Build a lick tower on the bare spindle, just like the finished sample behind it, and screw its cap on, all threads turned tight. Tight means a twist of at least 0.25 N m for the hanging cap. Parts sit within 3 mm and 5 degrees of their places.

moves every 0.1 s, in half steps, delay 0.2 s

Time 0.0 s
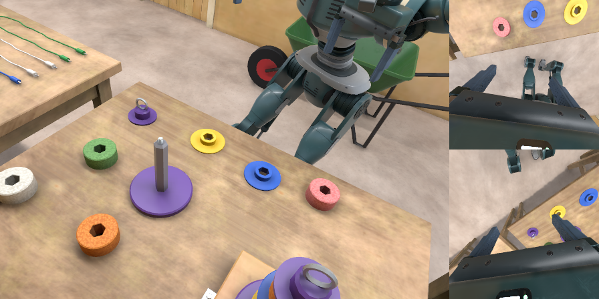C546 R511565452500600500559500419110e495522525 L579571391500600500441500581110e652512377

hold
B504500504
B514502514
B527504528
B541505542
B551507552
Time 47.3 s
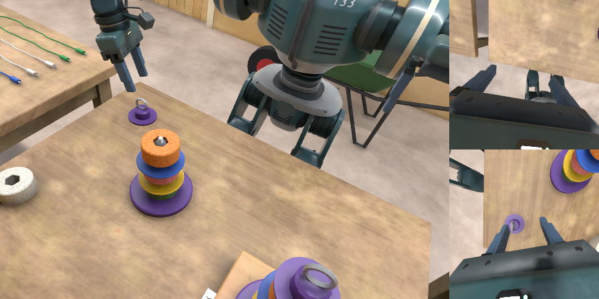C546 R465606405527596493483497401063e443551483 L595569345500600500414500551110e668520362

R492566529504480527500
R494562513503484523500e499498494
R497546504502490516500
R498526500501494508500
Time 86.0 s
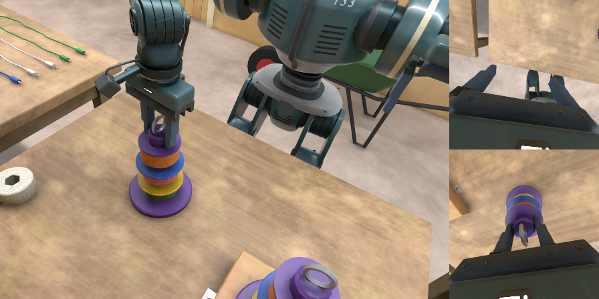C546 R486599352499600499419500558043e459531421 L595569345500600500414500551110e668519362

hold
R500500500
R500492500
R500472500
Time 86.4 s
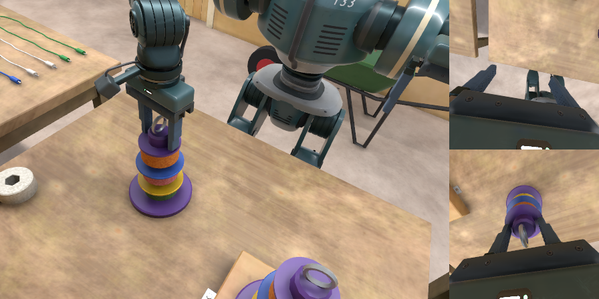C546 R486600352499600499420500559061e459531421 L595570344500600500414500551110e668520362

R498450498
R498424498
R501410504
R507408523e509456525
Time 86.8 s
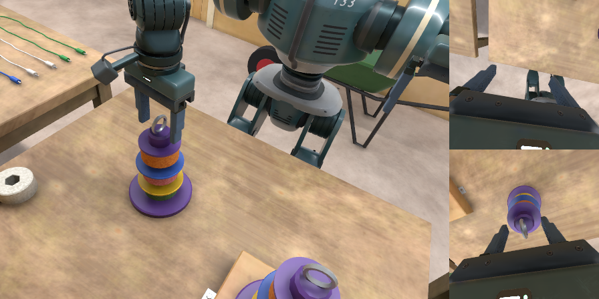C546 R485592351499600499420500560068e459529422 L595569344500600500414500551110e668519362

R514420546
R522450574
R528478591
R527494597
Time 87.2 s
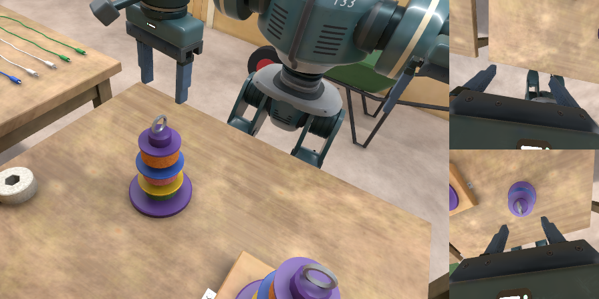C546 R488574358499600498420500560068e460520427 L595570344500600500414500551110e668520362

R526498590
R523498572
R517498553e493494535
R508500527e497494520
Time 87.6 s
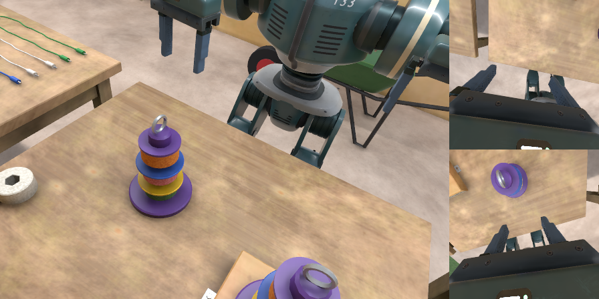C546 R493572378499600498420500560068e455518442 L595569345500600500414500551110e668520362

R503502508
hold
hold
R500500500
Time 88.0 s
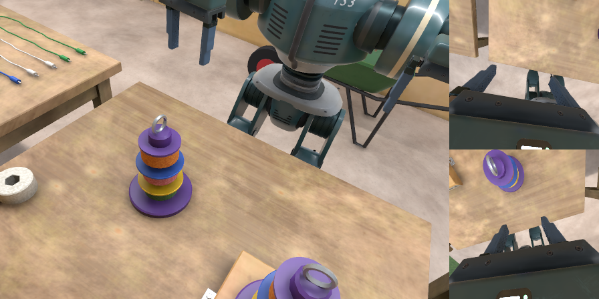C546 R495572383499600499420500560068e454517447 L595569344500600500414500551110e668519362

hold
hold
hold
hold
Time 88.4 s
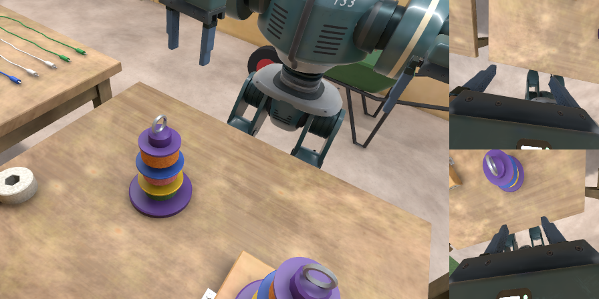C546 R495572383499600499420500560068e454517446 L595569344500600500414500551110e668519362

hold
hold
hold
hold
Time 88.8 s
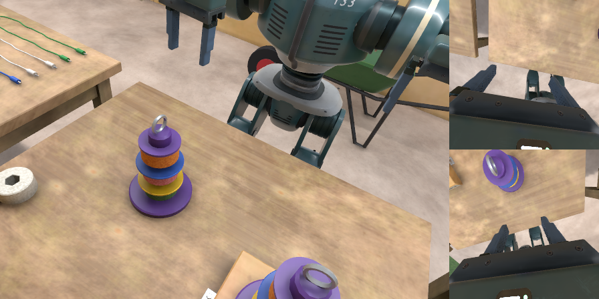C546 R495572383499600499420500560068e454517446 L595569344500600500414500551110e668519362

done
